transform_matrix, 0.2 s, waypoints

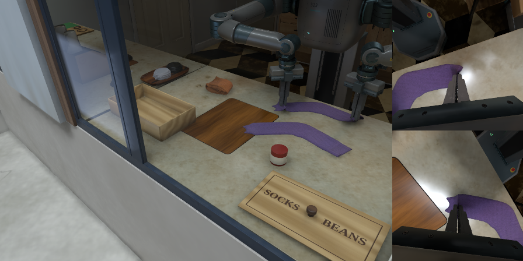R 495 23 30, 0 0 -100, -69 72 0, 4. L 425 304 29, 0 0 -100, 21 98 -1, 3. Base. Camera 1621 583 726, -59 -58 -56, -67 74 -6
right matrix: -0.725 -0.689 -0.001 0.495 -0.689 0.725 -0.002 0.023 0.002 0.000 -1.000 0.030; gripper: 0.004
left matrix: -0.977 0.214 -0.003 0.425 0.214 0.977 -0.005 0.304 0.002 -0.005 -1.000 0.029; gripper: 0.003
base: 0.000 0.000 0.000

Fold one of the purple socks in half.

right matrix: -0.725 -0.689 -0.001 0.500 -0.689 0.725 -0.001 0.024 0.001 0.000 -1.000 0.050; gripper: 0.006
left matrix: -0.977 0.214 -0.002 0.431 0.214 0.977 -0.005 0.304 0.001 -0.005 -1.000 0.050; gripper: 0.006
